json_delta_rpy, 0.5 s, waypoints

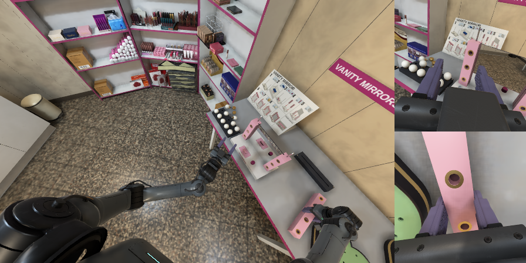R 489 -543 39, 0 0 -100, 37 93 0, 44. L 566 25 245, 99 -14 0, -14 -99 0, 56. Base. Head 29 61. Camera 217 32 915, 43 24 -87, 49 -87 0

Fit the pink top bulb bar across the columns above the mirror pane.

{"right": {"position": {"x": 1.1, "y": -0.8, "z": 29.5}, "rotation": {"roll": -0.6, "pitch": -0.9, "yaw": 1.0}, "grip": 0.36}, "left": {"position": {"x": 0.0, "y": 0.2, "z": 0.1}}}
